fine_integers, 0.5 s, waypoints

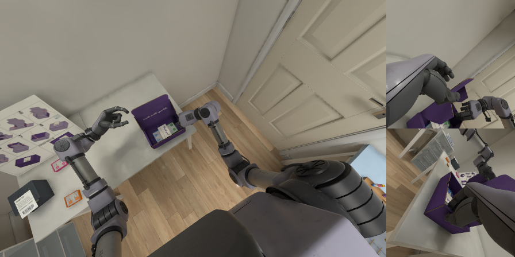R 467 -109 864, 36 21 -91, 6 97 24, 4, tips 15 38 124, 21 55 125, 5 58 125, -12 43 56, -28 40 50. L 568 118 1041, -36 -92 -13, -93 37 -6, 38, tips 16 -20 125, 23 -73 125, 5 -73 125, -11 -40 66, -27 -38 59. Base. Camera 205 -27 1583, 27 -16 -95, -52 -86 0
46657,-10906,86391,1401,27607,3228,379,1472,3768,12406,2116,5537,12506,500,5758,12501,-1177,4288,5606,-2779,4034,5032,56789,11829,104084,9643,-15085,9219,3780,1551,-2039,12485,2284,-7308,12506,500,-7329,12534,-1130,-3996,6558,-2703,-3751,5899,0,0,0

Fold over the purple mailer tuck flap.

46554,-10948,85984,1453,27650,3219,0,2109,7009,10794,1918,3663,11620,500,3886,11453,-1169,4297,5609,-2758,4042,5025,56724,9052,104117,9668,-14969,9165,2643,1488,-2625,12425,2274,-6809,12507,500,-6653,12536,-1151,-4015,6495,-2746,-3800,5822,10,1,3
